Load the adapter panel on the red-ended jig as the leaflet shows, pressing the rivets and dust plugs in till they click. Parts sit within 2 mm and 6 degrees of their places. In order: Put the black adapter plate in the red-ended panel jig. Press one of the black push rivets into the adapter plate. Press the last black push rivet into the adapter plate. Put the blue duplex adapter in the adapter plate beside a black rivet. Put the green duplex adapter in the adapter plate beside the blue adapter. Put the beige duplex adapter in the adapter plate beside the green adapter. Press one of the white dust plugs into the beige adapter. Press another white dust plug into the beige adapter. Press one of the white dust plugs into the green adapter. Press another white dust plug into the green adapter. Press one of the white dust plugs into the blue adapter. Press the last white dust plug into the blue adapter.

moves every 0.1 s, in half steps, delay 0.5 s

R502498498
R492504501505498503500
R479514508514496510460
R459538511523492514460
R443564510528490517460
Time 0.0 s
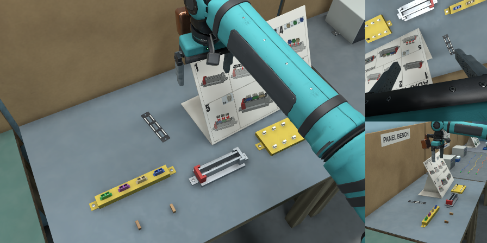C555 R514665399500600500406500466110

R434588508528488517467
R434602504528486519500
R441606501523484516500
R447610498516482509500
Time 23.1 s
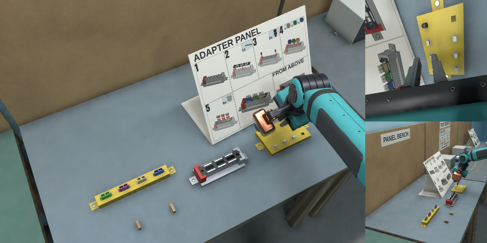C555 R580727411496597525545524414021

hold
hold
hold
hold
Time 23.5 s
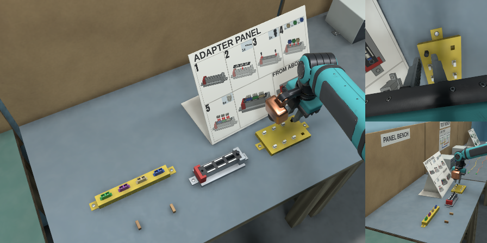C555 R589732416500600501546501411021

hold
R498498498
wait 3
R499510496
R497522496
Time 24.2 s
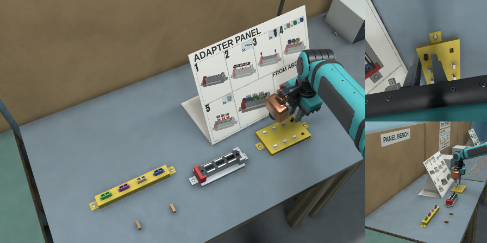C555 R589732416500600500546500411021

R497524496
R500518498
R500510498
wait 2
R500498498500500500478
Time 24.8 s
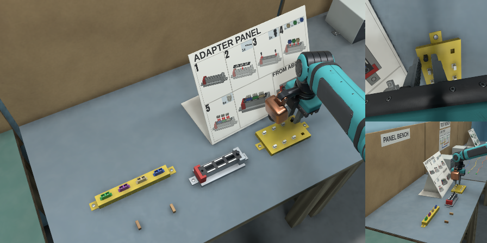C555 R589735415500600500546500411021

hold
hold
hold
hold
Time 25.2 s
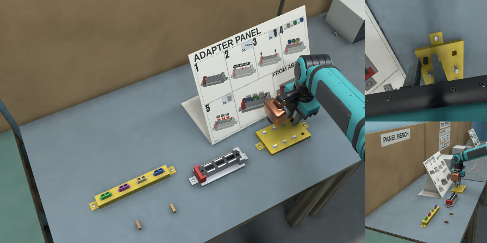C555 R589737415500600500546500411021

hold
R500482498
R497466496
R481450487
R460444473
R431446454
R408452440
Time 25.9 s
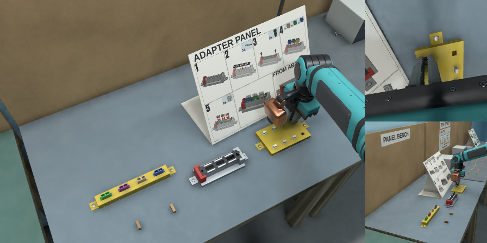C555 R589737415500600500546500411008

R394462430
R387470427
R387476425
R385482426
